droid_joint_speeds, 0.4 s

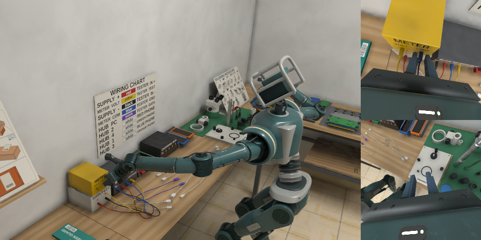R joints 116 119 -82 130 -64 82 -20, 292 -390 259, 54 39 -74, 59 -81 -1, 26. L joints 98 72 -109 55 -65 44 -26, 582 625 130, 66 0 -75, -1 -100 -1, 20. Torso joints 296. Base. Camera -373 1606 1087, 46 -78 -43, -85 -53 4

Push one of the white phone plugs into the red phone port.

[0.00, -0.01, 0.00, 0.00, 0.00, 0.00, 0.00, 0.76, 0.43, 0.25, -0.19, 0.34, -0.24, 0.17, 0.20, 0.82, -0.002, 0.000, 0.000, 0.000]
